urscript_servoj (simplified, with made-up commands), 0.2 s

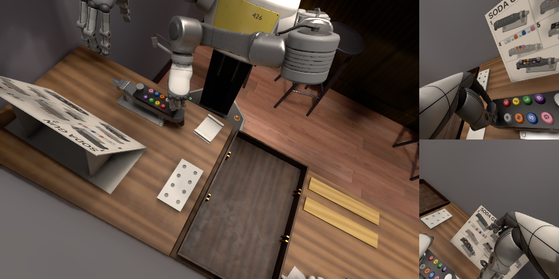R joints 89 80 -42 109 -91 98 -130, 514 -259 374, 0 0 -100, 100 0 0, 104, tips 9 -10 133, 25 112 135, 7 113 135, -11 113 131. L joints 114 21 -92 123 79 -92 146, 481 -113 132, 0 1 -100, -93 -36 0, 9, tips 16 -32 134, 17 -67 135, 7 -47 76, -11 -44 68. Torso joints 654. Base. Camera 882 40 766, -46 1 -89, -34 92 19
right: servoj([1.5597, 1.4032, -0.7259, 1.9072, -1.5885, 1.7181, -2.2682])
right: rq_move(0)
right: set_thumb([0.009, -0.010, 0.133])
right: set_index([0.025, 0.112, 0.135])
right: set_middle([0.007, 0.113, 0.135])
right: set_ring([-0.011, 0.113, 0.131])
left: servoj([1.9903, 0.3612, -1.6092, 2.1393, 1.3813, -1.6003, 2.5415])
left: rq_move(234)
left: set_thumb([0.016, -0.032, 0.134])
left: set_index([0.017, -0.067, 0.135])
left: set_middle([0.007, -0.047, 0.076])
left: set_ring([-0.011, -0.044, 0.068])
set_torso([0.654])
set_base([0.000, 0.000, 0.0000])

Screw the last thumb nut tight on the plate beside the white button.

right: servoj([1.5605, 1.4017, -0.7266, 1.9044, -1.5892, 1.7188, -2.2699])
left: servoj([1.9406, 0.4808, -1.6522, 2.2542, 1.1067, -1.4018, 2.1953])
left: rq_move(255)
left: set_thumb([0.020, -0.072, 0.115])
left: set_index([0.025, -0.030, 0.115])
left: set_middle([0.007, -0.047, 0.073])
left: set_ring([-0.011, -0.043, 0.065])
set_base([0.000, 0.000, -0.0002])
